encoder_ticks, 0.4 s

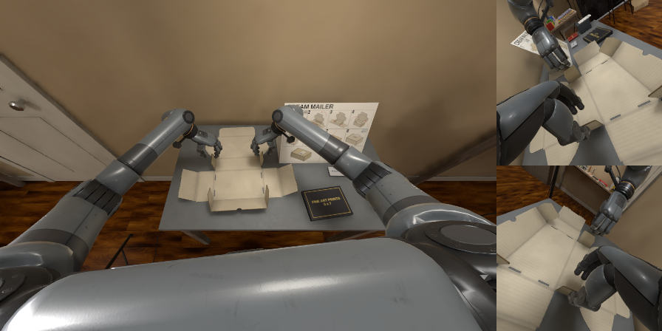R joints 36 35 -40 81 77 -70 -49, 571 -125 897, -9 -6 -99, 16 98 -8, 34, tips 17 22 123, 26 72 124, 6 72 124, -15 72 121. L joints 40 33 -41 75 80 -72 -56, 583 122 897, -7 6 -100, -6 100 7, 34, tips 17 -21 123, 26 -72 124, 6 -72 124, -15 -72 121. Torso joints 783. Base. Head -6 58. Camera 119 -7 1523, 53 -5 -85, -10 -99 0
2459,2448,1592,2968,2920,1249,1491,34,17,22,123,26,72,124,6,72,124,-15,72,121,2502,2423,1584,2897,2953,1226,1406,34,17,-21,123,26,-72,124,6,-72,124,-15,-72,121,783,0,0,2048,1981,2708

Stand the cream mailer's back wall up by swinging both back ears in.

2468,2437,1600,2932,2963,1236,1388,34,17,22,123,26,71,124,6,73,124,-15,73,121,2515,2408,1591,2852,2991,1208,1304,34,17,-21,123,26,-71,125,6,-72,124,-15,-73,121,783,0,0,2048,1981,2708
